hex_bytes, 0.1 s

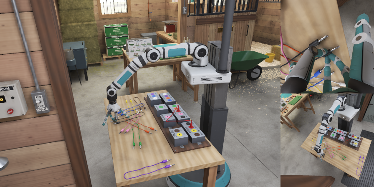R -250 886 1439, 0 100 0, -44 0 90, 8, tips 0 -12 146, 104 -34 137, 6 10 146, -6 10 147, -103 -34 137. Base. Camera 891, -2 42 91, 100 5 0

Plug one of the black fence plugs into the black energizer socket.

800800800800800800DF0800800800800800800800800800800800800800800800800800800
